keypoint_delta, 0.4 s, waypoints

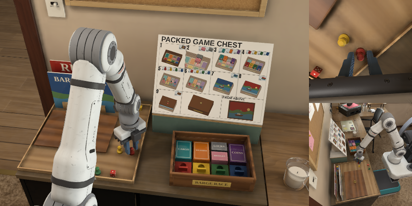R -91 972 904, 0 100 1, 77 -1 63, 26. Base. Camera 1007, 0 64 77, 100 0 0

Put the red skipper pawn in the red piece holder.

R500502501521499514480499482 B500500500
